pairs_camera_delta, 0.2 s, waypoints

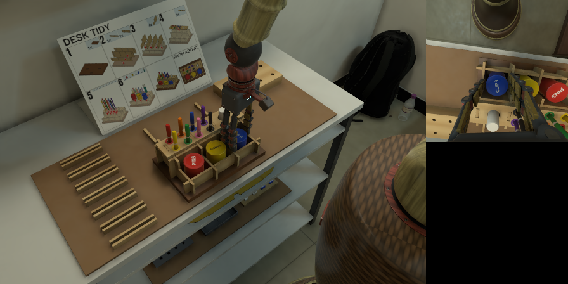R 69 -18 1020, 1 67 74, -68 55 -49, 60. Base. Camera 1604, -1 -68 -74

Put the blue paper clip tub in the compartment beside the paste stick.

position x=-1 y=-9 z=-10 rotation rx=+0.0 ry=-0.2 rz=+0.0 grip=+40 | base forward=+0 left=+1 turn_left=+0.0
